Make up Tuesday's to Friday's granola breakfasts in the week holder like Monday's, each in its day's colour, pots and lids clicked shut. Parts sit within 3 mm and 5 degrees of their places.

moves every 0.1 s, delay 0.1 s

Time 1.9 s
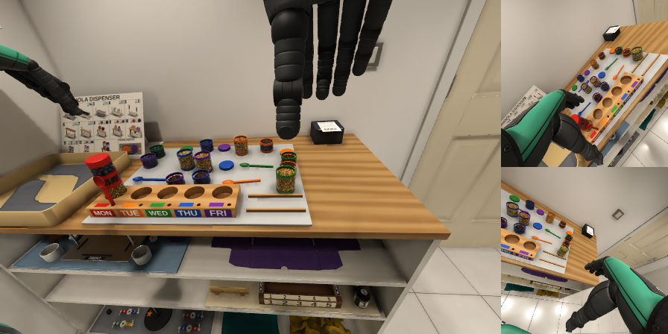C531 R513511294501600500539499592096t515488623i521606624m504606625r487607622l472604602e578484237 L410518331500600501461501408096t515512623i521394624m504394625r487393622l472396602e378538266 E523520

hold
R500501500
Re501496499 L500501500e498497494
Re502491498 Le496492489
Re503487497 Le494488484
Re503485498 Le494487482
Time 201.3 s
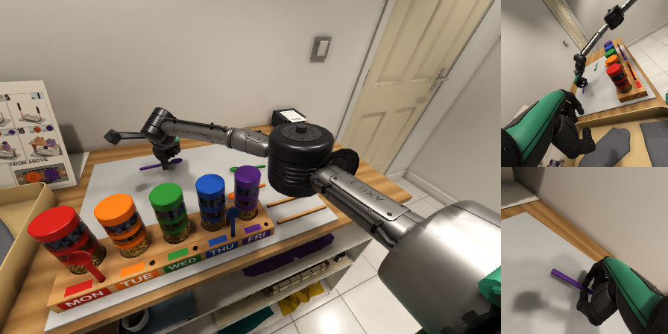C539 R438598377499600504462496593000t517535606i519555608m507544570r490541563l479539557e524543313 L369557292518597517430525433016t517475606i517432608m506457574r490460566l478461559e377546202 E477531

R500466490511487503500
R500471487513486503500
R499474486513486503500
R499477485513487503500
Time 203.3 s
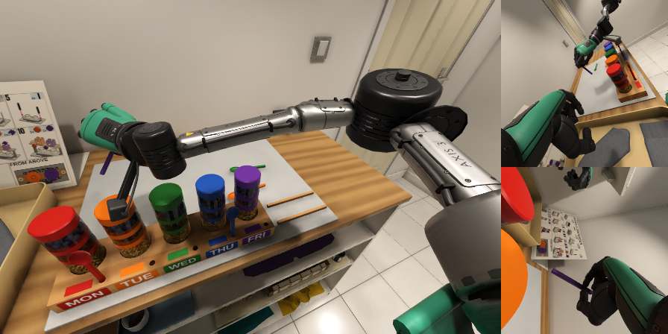C539 R433557340469554578412454497000t517535606i519555608m507544570r490541563l479539557e552526318 L369557292518597517430525433016t517475606i517432608m506457574r490460566l478461559e377546202 E477531

R497488475517493494500
R497489476517494494500e494484497
R497489476517494494500
R497489476517495493500
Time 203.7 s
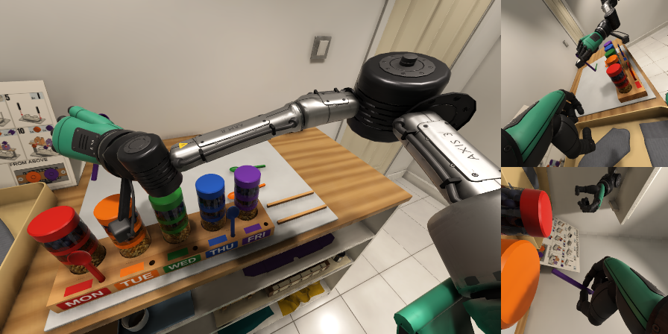C539 R432551330465537586409465478000t517535606i519555608m507544570r490541563l479539557e550520317 L369557292518597517430525433016t517475606i517432608m506457574r490460566l478461559e377546202 E477531

R497488475517496493500
R497489476518497493500
R497489475518499493500
R496489474517501493500
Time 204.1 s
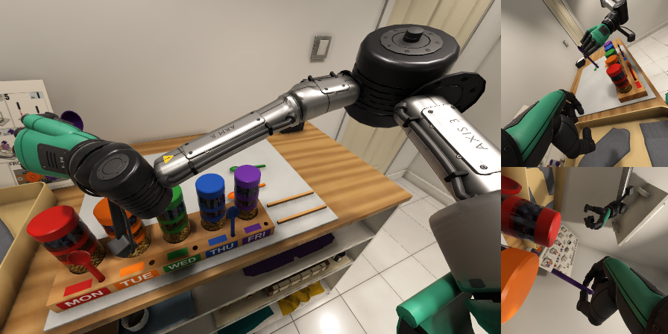C539 R430546320464518592407481468000t517535606i519555608m507544570r490541563l479539557e544513315 L369557292518597517430525433016t517475606i517432608m506457574r490460566l478461559e377546202 E477531

R496489472516503494500e473479487
R495489470514504495500
R495491469511503496500
R497496475506502498500
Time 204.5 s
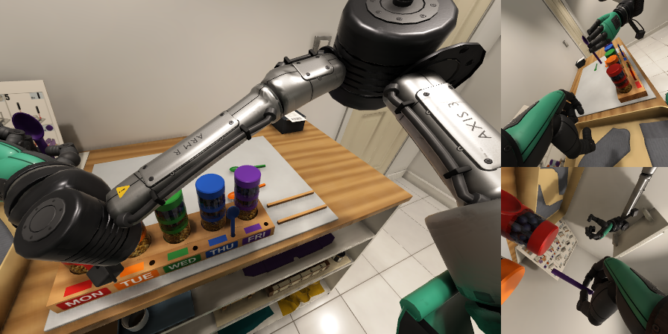C539 R429541310469503595405494469000t517535606i519555608m507544570r490541563l479539557e536508311 L369557292518597517430525433016t517475606i517432608m506457574r490460566l478461559e377546202 E477531

R499501484503501499500
R500502493
hold
hold
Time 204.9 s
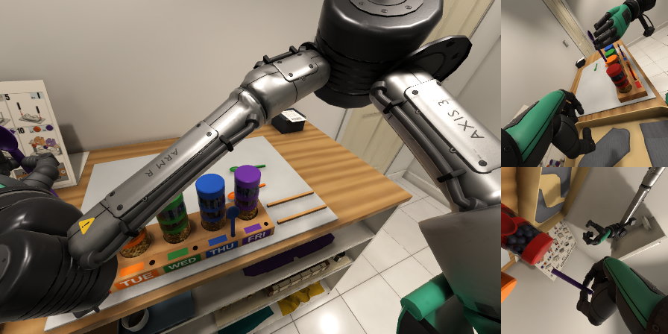C539 R428541304470500595405497470000t517535606i519555608m507544570r490541563l479539557e530506308 L369557292518597517430525433016t517475606i517432608m506457574r490460566l478461559e377546202 E477531

hold
B499495500
B498488500
B496478500
B494469500
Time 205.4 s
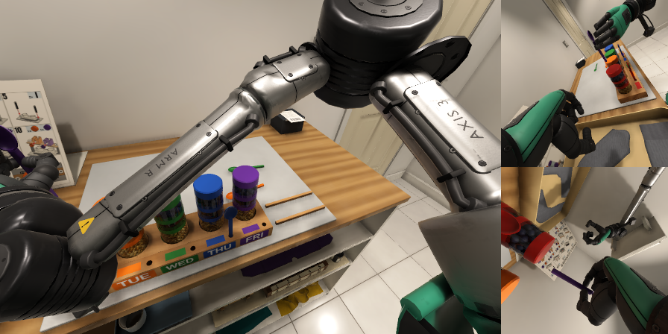C539 R428542304470500595405497470000t517535606i519555608m507544570r490541563l479539557e530506308 L369557292519597517430525433016t517475606i517432608m506457574r490460566l478461559e377546202 E477531

R504499500 B493460500
B492454500
B490448500
B489443501
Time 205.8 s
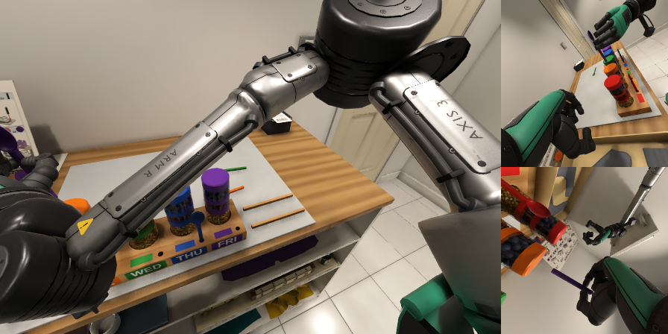C539 R428542304470500595405497470000t517535606i519555608m507544570r490541563l479539557e530506308 L369557292518597517430525433016t517475606i517432608m506457574r490460566l478461559e377546202 E477531

B489439501
B489437500
B488436500
B488436500
